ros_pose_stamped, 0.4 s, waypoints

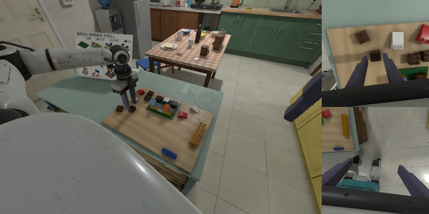R 363 -84 370, 0 0 -100, 0 -100 0, 128. L 380 479 55, 0 0 -100, 97 26 0, 42. Base. Head 41 45. Camera 131 54 512, 53 46 -71, 66 -75 0
right_pose: {position: {x: 0.3627, y: -0.0837, z: 0.3701}, orientation: {x: -1.000, y: 0.000, z: 0.000, w: 0.001}}
right_gripper: {position: 0.1280}
left_pose: {position: {x: 0.3803, y: 0.4792, z: 0.0550}, orientation: {x: 0.609, y: 0.793, z: 0.000, w: 0.000}}
left_gripper: {position: 0.0422}
base: {forward: 0.0000, left: 0.0000, turn_left: 0.000}
head: {pan: 0.720, tilt: 0.792}

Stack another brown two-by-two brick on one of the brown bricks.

right_pose: {position: {x: 0.3628, y: -0.0836, z: 0.3700}, orientation: {x: -1.000, y: 0.000, z: 0.000, w: 0.000}}
left_pose: {position: {x: 0.3797, y: 0.4796, z: 0.0300}, orientation: {x: 0.609, y: 0.794, z: 0.001, w: -0.001}}
base: {forward: -0.0001, left: 0.0000, turn_left: 0.000}
